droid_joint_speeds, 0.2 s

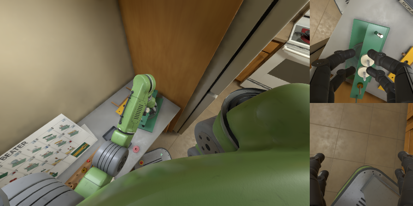R joints 0 -13 -13 19 133 26 83, -172 -261 565, -40 -25 -88, -64 76 8, 126, tips 18 -74 147, 18 74 147, -18 74 147, -18 -74 147. L joints -43 -20 88 47 115 153 42, 376 -81 1075, 1 0 -100, 45 89 0, 20, tips 19 18 147, 18 -18 147, -18 -18 146, -18 18 147. Torso joints 831. Base. Head -20 60. Camera 92 -27 1661, 47 -17 -87, -34 -94 0

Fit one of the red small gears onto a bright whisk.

[-0.04, -0.01, 0.05, -0.06, 0.05, -0.03, 0.01, 0.00, 0.000, 0.000, 0.000, 0.000, 0.000, 0.000, 0.000, 0.000, 0.000, 0.000, 0.000, 0.000, -0.03, 0.04, -0.02, -0.02, -0.01, 0.00, 0.02, 0.79, 0.000, 0.025, 0.010, 0.000, -0.023, 0.009, 0.000, -0.020, 0.010, 0.000, 0.028, 0.010, 0.000, 0.000, 0.000, 0.00, 0.00, 0.00]
